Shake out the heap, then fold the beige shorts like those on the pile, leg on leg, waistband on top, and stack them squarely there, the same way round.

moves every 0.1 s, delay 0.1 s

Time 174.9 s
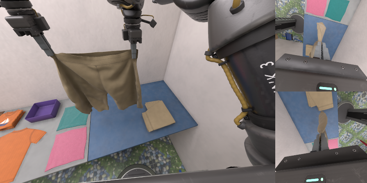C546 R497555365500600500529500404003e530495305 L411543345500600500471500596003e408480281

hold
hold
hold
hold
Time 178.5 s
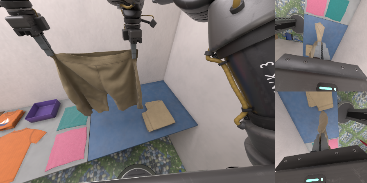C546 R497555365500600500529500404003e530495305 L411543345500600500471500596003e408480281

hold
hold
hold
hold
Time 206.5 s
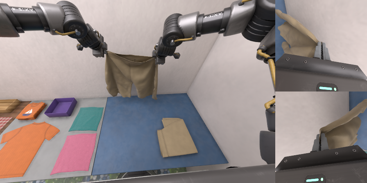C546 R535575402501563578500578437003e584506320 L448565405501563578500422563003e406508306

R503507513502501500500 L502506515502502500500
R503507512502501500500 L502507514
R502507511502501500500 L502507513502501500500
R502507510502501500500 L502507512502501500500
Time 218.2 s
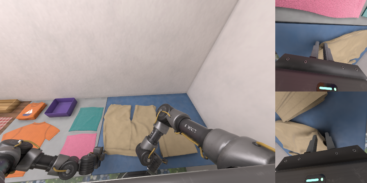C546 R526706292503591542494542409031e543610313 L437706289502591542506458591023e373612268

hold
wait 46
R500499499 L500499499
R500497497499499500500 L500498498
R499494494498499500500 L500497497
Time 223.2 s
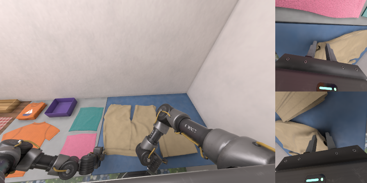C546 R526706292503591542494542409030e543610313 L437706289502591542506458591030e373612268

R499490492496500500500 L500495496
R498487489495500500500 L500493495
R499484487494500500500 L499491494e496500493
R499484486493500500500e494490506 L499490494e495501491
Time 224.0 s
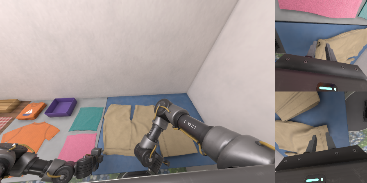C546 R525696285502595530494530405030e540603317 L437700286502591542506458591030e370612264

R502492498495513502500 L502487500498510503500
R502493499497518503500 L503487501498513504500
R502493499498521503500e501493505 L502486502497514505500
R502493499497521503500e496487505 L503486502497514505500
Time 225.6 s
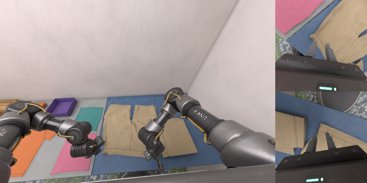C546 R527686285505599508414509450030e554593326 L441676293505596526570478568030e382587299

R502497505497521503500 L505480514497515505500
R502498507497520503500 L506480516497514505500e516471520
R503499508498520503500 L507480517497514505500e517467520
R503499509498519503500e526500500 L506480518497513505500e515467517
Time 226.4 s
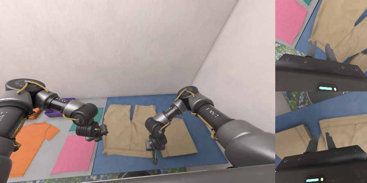C546 R529685290501600500400501498030e570592327 L445662305501598518591491540030e392568312

hold
L500499501
hold
hold
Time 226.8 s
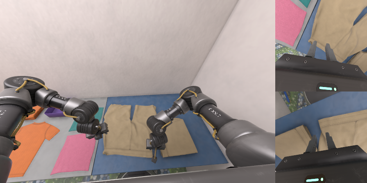C546 R530685291500600499400500503030e573592327 L445660306501598518592492537030e393566313

hold
R499500500 B500500499
L501500500 B500500498
R499500500500499500500 L502500501500501500500 B500500495
R499499501 L503500501 B500500493
R498499501 L504500502 B500500491
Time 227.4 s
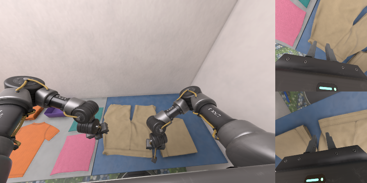C546 R529685291500600499400500502030e573592327 L446660306501598518593492537030e393566313

R497500501500499500500 L504500502500501501500 B500500490
R496500501500498500500 L503500502 B500500488
R495500501 L502500501500501500500 B500500487
R494500502501497500500 L502500501 B500500486
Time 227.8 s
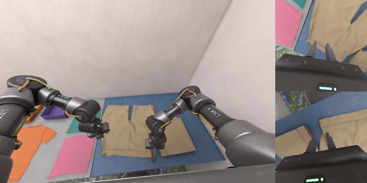C546 R528685291500600499400500501030e572592327 L447660307501598518593493536030e395566314

R493500502500497500500 L502500501500501500500 B500500484
R492500503500497500500 L503500501 B500500482
R492500503500497500500 L503499502500501500500 B500500481
R491500503500496500500 L503499502 B500500480
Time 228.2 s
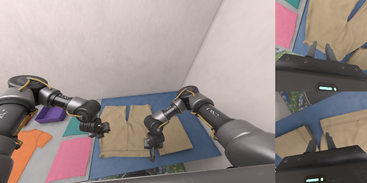C546 R526685292500600500400500497030e570591328 L448660308501598518593493535030e396566314

R490499502500496500500 L502500502500501500500 B500500478
R489499503500496500500 L502500501 B500500477
R488500503500496500500 L502500501500501500500 B500500477
R488500503500495500500 B500500476
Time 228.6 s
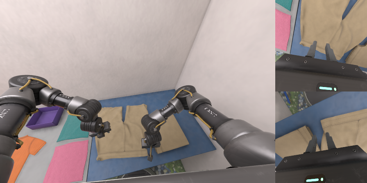C546 R522685293500600500400500492030e566591328 L449660308501598517594493534030e396566314

R487500502500495500500 B500500475
R487500502500495500500 L501500500 B500500475
R486500502500495500500 B500500475
R486500503500495500500 L501500500 B500500475
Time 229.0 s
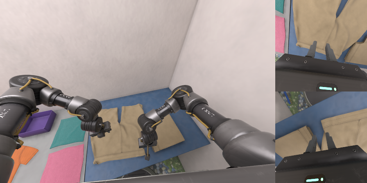C546 R517685294500600499401500486030e561591328 L449660309501598517594493533030e396566314

R486500502500494500500 B500500474
R486500502500495501500 L501500500 B500500475
R486500501500495501500 B500500475
R485499501501495500500 B500500475
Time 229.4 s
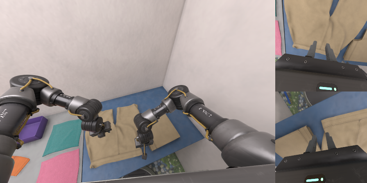C546 R512685295500600499402500479030e556590327 L449660309501598517594493533030e397566315

R485500500501494500500 B500500476
R485500500500494500500 L499500499 B500500477
R486500500500495500500 B500500477
R487499500500495500500 L499500499 B500500478
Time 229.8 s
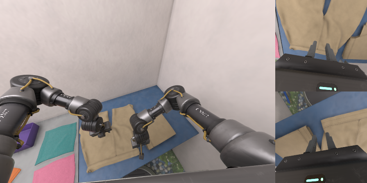C546 R505685295500600500404500471030e551590326 L449660309501598518594493533030e397566316

R487499500500495500500 B500500479
R488500500500495500500 L498500499 B500500480
R488500499500496500500 B500500481
R488500499500496500500 L497500499500499500500 B500500483
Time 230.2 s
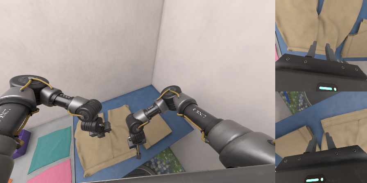C546 R501685295500600500406500465030e546590326 L449660308501598518594493533030e396566314

R488500499500496500500 L498499498 B500500484
R490500499500496500500 L497499498 B500500486
R491500499500496500500 L498500498500499500500 B500500487
R492500499500497500500 L498500499 B500500489
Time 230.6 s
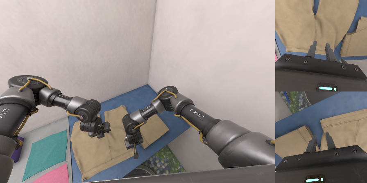C546 R497685295500600500408500460030e542590325 L448660308501598518594493534030e395566314

R492500499500497500500 L498500498 B500500491
R493500499 L497500498500499500500 B500500493
R494500499500498500500 L496500498 B500500495
R495500499 L497500498500499500500 B500500496
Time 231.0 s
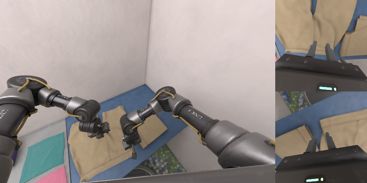C546 R493685294500600500410500457030e539590324 L447660307501598518593493535030e394566314

R497499500500498500500 L497500498500499500500
R498499500 L498500498
R498500500 L498500498500499500500
L498500498
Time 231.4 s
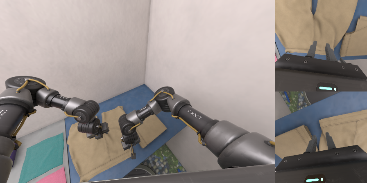C546 R492685294500600500411500455030e538589323 L446660307501598517593493537030e393566313

hold
hold
hold
hold
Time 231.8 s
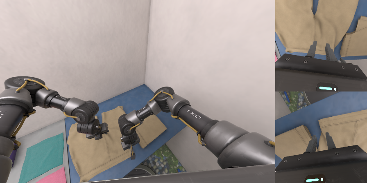C546 R492685294500600500411500455030e538589323 L445660306501598517593493537030e393566313

L500499500
R500499500e500501501 Le501500501
Re499502503 Le501500502
Re499504504 Le502501503
R500499500e499505504 Le502500503
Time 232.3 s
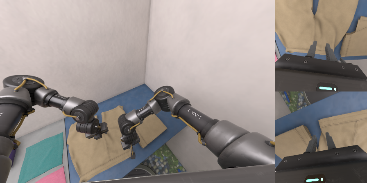C546 R492683294500600500411500455030e538588324 L445658306501598518593493537030e393564313

Re499506504 Le502500503
Re499506505 Le502500502
Re499507505 Le502500502
Re499506505 Le502500501
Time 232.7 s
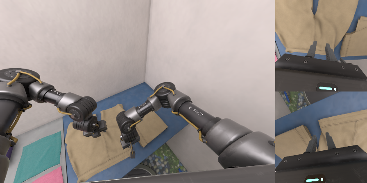C546 R492676294500600500411500455030e537583325 L445651306501598518593493537030e394557314

Re498506504 Le502500501
R500500500e498505504 Le501500500
Re499505503 Le501500499
Re499504502 L500500500e500500499
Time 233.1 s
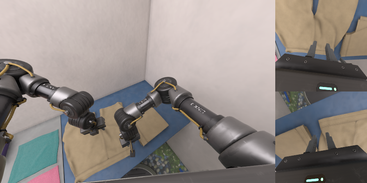C546 R492667294500600500411500455030e537577327 L445642306501598518593493537030e394549314

R500501500e500503502 Le500501499
Re500503501
hold
hold
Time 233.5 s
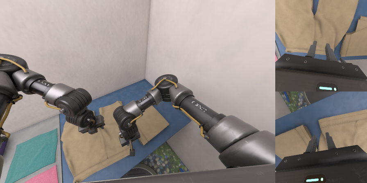C546 R491664294500600500411500455030e536574328 L445639306501598518593493537030e394545314

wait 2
L501501505500500500526e502497500
L503501511e502492500
L504500520500499501500e505488501
L506499528501499501500e505491501
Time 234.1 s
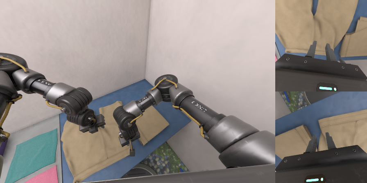C546 R491664294500600500411500455030e537574328 L446639308501598518593493537038e395544314

L508500537501499502500e507495503
L509500544501499502500e508498504
L509500548501499502500e511499505
L509500548502499501500
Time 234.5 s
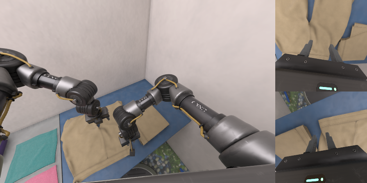C546 R491664294500600500411500455030e536574328 L448639321498598518592495538056e397541315

L509500548502499501500
L510499547502498502500
L510500548
L510500548501499502500
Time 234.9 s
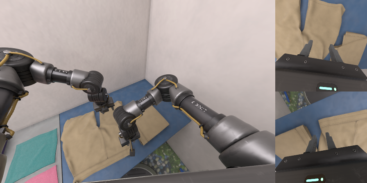C546 R491664294500600500411500455030e537574328 L452639340496598520592496540056e402542317

R501500500 L509500548501499502500
L509500547502498502500
L509500547
L510500547502499501500
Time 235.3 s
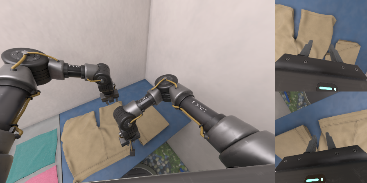C546 R492664294500600500411500455030e536574328 L455639358493598520591498541056e412543321

L510499548502499502500
L510500547502499502500
L509500542502499502500
L507500536
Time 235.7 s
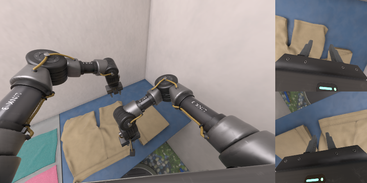C546 R492664294500600500411500455030e537574328 L459639376491597522590499543056e425546324

L505500526501499501500
L503500517
L502500508
L500499503
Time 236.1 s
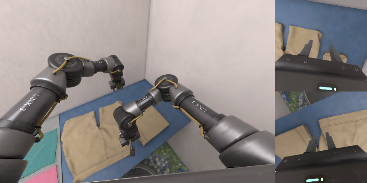C546 R492664294500600500411500455030e536574328 L461639388489597523590500544056e437550325

hold
hold
R500499500 L500501500
L501503500
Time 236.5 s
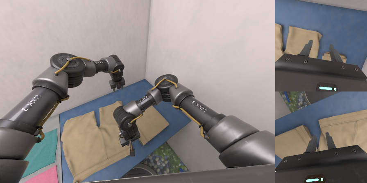C546 R492664294500600500411500455030e537574328 L461639388489597523590500544056e437550325

Re499501501 L501506500e502505500
Re499502502 L500509500e501509500
Re499503502 L500512500e500513500
R500499500e499503502 L499514500e500515500
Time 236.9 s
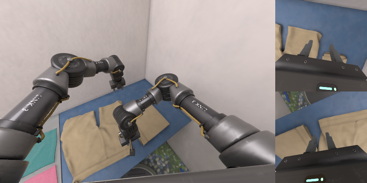C546 R492662294500600500411500455030e536573328 L461639388489597523590500544056e437550325

Re499504502 L500517500e501517500
Re499504502 L500520500e500520500
R500499500e499504502 L500521500e500521500
Re500504502 L500523500e500523500
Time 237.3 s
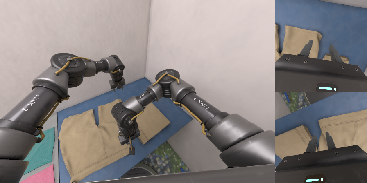C546 R492654294500600500411500455030e536567329 L461639388489597523590500544056e437551325

Re500504502 L500524500e501523500
Re500504502 L500524500e501523500
Re500505502 L500524499e500524500
Re501505501 L500523499e499523499
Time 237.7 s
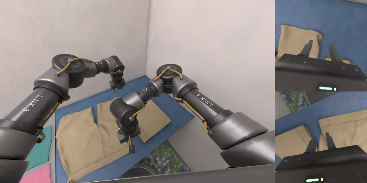C546 R492647294500600500411500455030e536561330 L461640388489597523590500544056e438551325

Re501505501 L500521500e499523500
R500500500e501505500 L500520500e499522500
Re501504500 L500518500e500519500
Re501503500 L500516500e500516500
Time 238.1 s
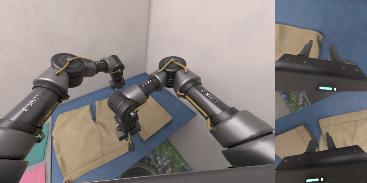C546 R492636294500600500411500455030e536553330 L461639388489597523590500544056e437551325

Re501503500 L500512500e500513500
R500501500e500502499 L500509499e500510500
R500501500e500502500 L500506500
L500504500
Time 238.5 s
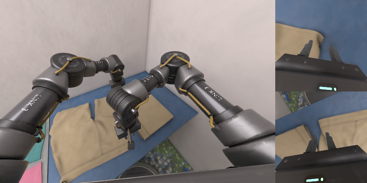C546 R492632294500600500411500455030e537549330 L461639388489597523590500544056e437550325

hold
hold
hold
R500503499500500500522e499497499 L500501500500500500496
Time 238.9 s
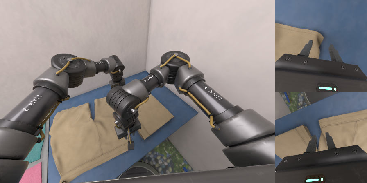C546 R492632294500600500411500455030e537549330 L461640388489597523590500544056e437550325

R500505498e498496499 L501502501499501500500
R501510496e496494498 L502503502499503500500
R502513496e495493498 L502504503498504500500
R503519494e492494497 L502509503497505501500
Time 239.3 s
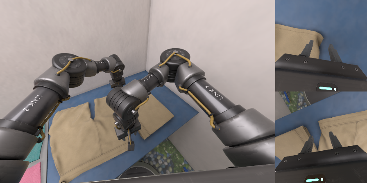C546 R492633293500600500411500455052e536546330 L461639389490597522591500542052e438550325

R502520494500501500500e491498497 L502510504497505501500
R502523495e492506498 L502513503497506500500
R502523497e496517499 L501514503497506500500
R501523498e498521500 L501516502497505500500
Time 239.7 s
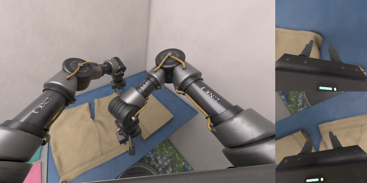C546 R493642291501600500410500456052e533547329 L462644390491598519594502535052e443554325

R501523498e498521500 L501517502
R500520499 L501515502499501499500
R500518499 L500514500
R500514499 L500513499
